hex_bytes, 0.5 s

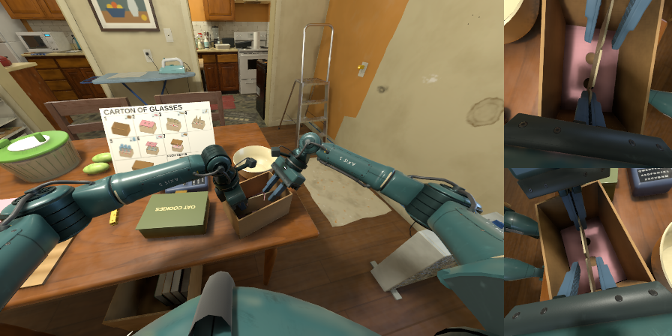R 59 431 381, -57 79 -24, -38 0 92, 30. L -33 445 342, 25 96 10, 39 -1 -92, 2. Base. Head -9 40. Camera 1267, 0 64 77, 100 0 0

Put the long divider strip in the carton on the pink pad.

8088068018197FF7DEB977FC7F981A800800800FF6800800800800800
